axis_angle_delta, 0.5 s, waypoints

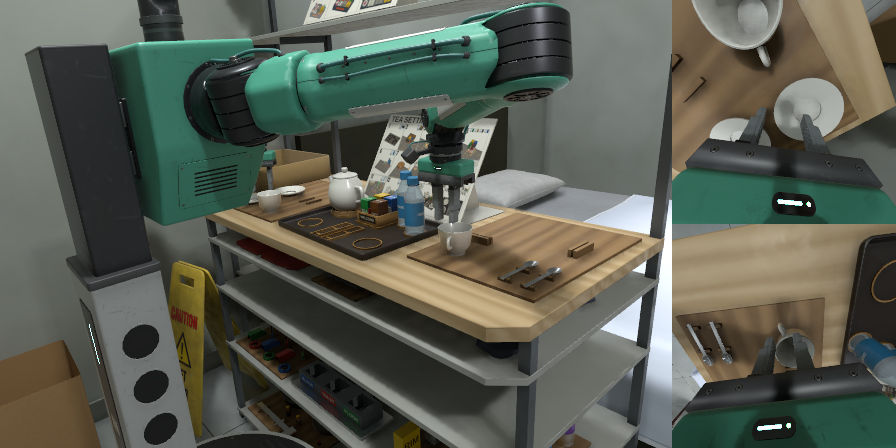R 476 -302 111, 1 0 -100, -2 100 0, 27. L 488 496 61, -1 0 -100, -67 74 0, 52. Base. Camera -306 -942 427, 58 76 -30, 78 -63 -8

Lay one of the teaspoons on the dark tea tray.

right position: 3.0 -15.4 -4.7; rotation: -0.15 0.17 -0.97 4.3
left position: 0.0 0.0 0.0
base: 0.0 0.0 0.0
